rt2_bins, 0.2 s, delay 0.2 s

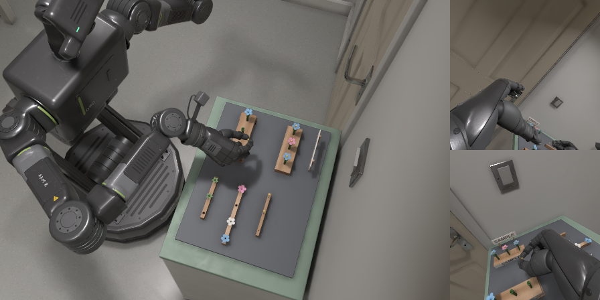R 530 80 136, 28 72 -63, 93 -37 -1, 0, tips 15 37 124, 16 55 125, 6 44 71, -10 41 63, -21 40 57. L 285 396 291, 69 -72 -9, -72 -67 -21, 96, tips 15 12 123, 21 -106 124, 4 -106 125, -13 -107 122, -28 -104 102. Base. Camera 745 -391 1240, -21 35 -92, 85 53 1

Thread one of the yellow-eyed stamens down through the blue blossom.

0 107 133 128 128 128 128 255 128 128 128 128 128 128 128 128 128 128 128 128 128 128 128 128 128 128 128 128 128 0 128 128 128 128 128 128 128 128 128 128 128 128 128 128 128 128 128 128
